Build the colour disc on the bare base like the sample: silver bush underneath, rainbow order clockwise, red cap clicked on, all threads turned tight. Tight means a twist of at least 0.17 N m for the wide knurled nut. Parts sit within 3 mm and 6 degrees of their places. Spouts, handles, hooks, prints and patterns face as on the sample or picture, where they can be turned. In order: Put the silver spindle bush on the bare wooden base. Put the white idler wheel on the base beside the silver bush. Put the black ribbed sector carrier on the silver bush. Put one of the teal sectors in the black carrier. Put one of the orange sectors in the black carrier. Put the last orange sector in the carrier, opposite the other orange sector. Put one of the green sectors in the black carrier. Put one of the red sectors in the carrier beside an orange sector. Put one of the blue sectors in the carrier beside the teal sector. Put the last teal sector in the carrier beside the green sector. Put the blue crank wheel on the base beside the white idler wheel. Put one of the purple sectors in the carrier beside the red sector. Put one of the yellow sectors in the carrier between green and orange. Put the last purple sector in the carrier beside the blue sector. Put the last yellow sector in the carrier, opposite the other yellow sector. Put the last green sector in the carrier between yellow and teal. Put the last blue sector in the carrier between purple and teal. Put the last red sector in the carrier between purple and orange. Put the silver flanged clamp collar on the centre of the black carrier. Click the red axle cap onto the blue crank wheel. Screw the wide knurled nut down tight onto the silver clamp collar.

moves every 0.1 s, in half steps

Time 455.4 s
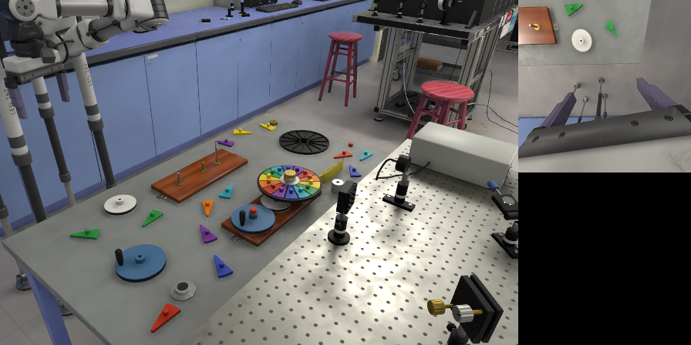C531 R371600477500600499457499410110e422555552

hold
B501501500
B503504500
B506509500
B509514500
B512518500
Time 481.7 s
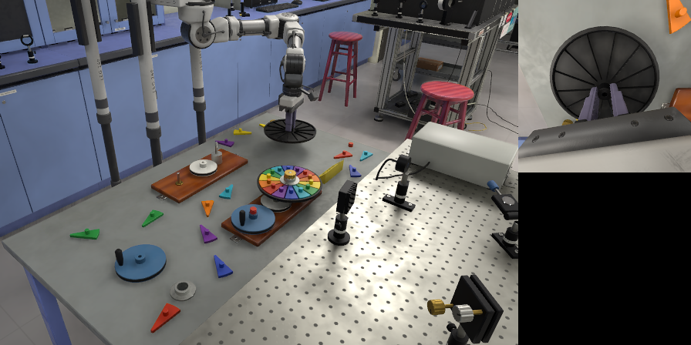C531 R526657580501600500457500410022e526587670

R395472435e525486422
R396474436501502502500
R398472435
R395472435e518488400
R396472436
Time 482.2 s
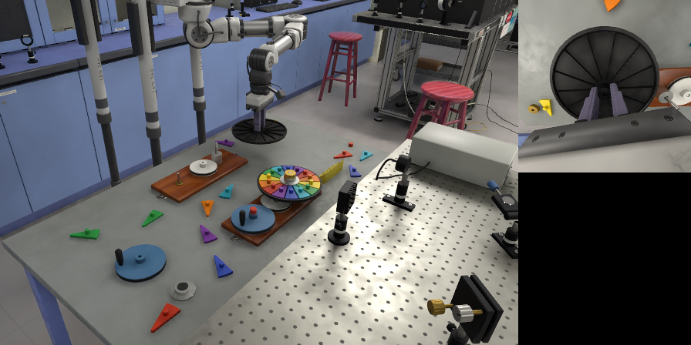C531 R498649562500600500456501410022e532584646

R396472436500502500500
R398474435
R399482437498502501500e487488383
R406492442
R432510459
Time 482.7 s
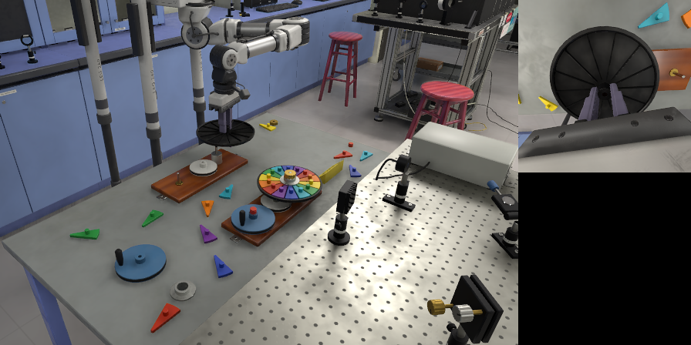C531 R471644545500600500454500411022e530581614

R463522476
R487518490
hold
R500500500
hold
R500500500
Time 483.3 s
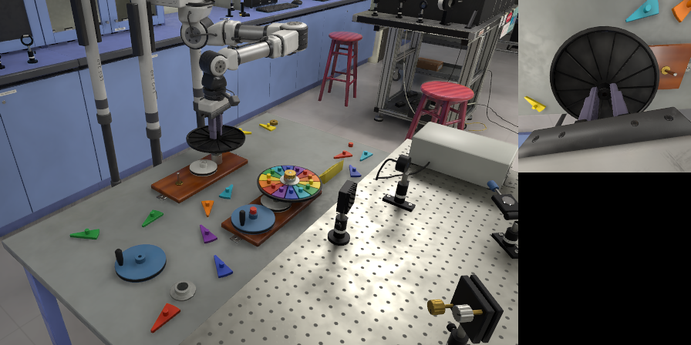C531 R466647542500600500454500411022e528584608

R500506500
R500514500
R500518500
R500520500
R500528500
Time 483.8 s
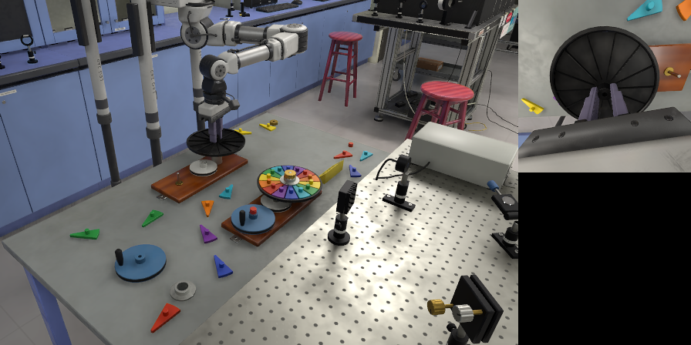C531 R466651542500600500454500411022e528586608

R500534500
R500534500e499508496
R500528500e499508498
R500520500
R500512500
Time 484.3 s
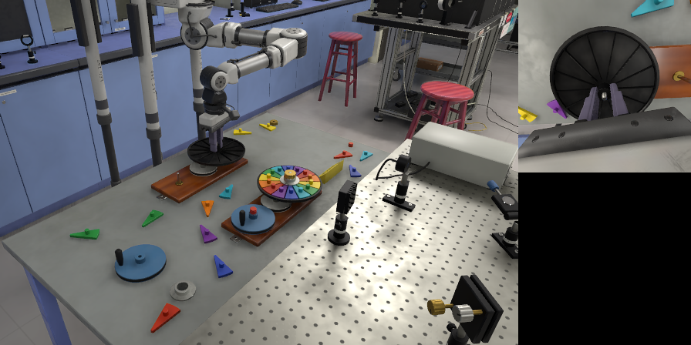C531 R466659542500600500454500411022e528589607

R500506500
hold
hold
R500500500500500500510
hold
hold
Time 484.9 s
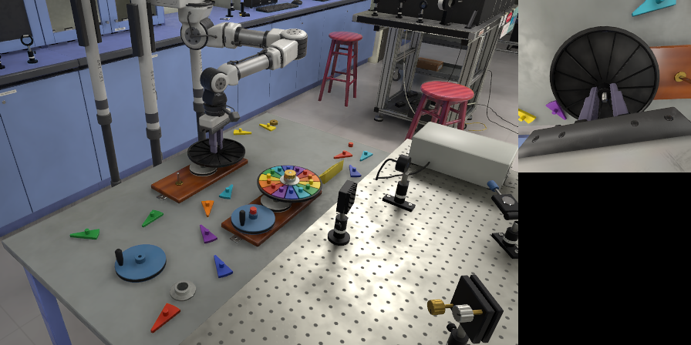C531 R466660542500600500454500411028e528590607

hold
hold
hold
R500480500500500500495
R500458500
R500442497
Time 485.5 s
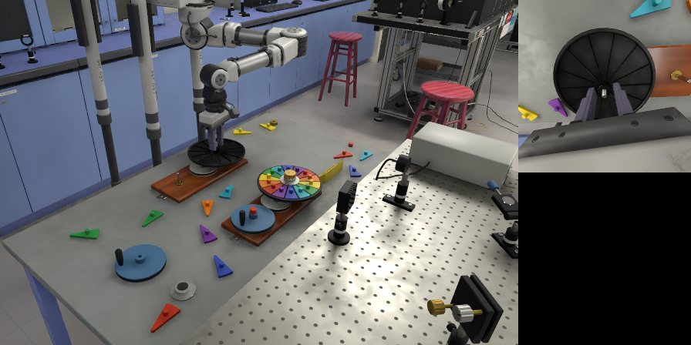C531 R466657542500600500454500411032e528588607

R504440489e499464498
R512464460500496500500
R521496430500494500500
R527522405500492500500
R531536394500490500500
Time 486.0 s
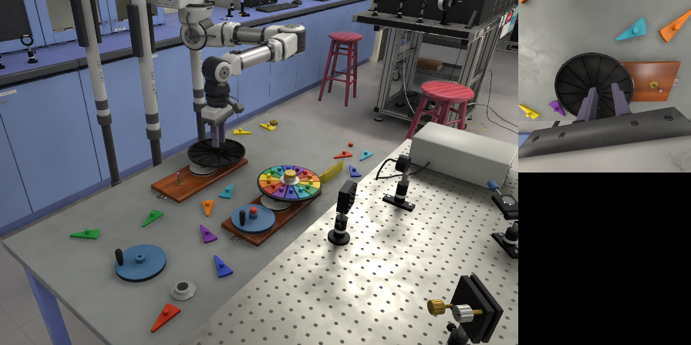C531 R470649528500600500458500409027e526585600

R532538388500488500500e467518429
R533540390500488500500
R528548409499492498500
R519556437499494498500
R511552466
